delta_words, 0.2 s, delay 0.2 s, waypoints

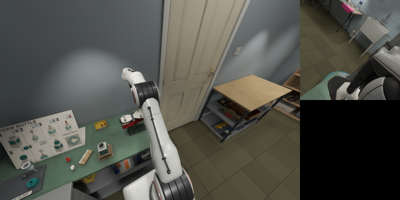R -46 617 633, 4 100 -5, 69 -6 -72, 21, tips 21 37 177, 21 97 178, 9 61 105, -14 57 93, -30 55 84. Base. Camera 835, 0 65 76, 100 0 0

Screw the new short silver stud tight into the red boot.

R right 1 up 1 ccw 44 tipright 1 open 1t500500500i500500500m500500500r500500500l500500500 B500500500
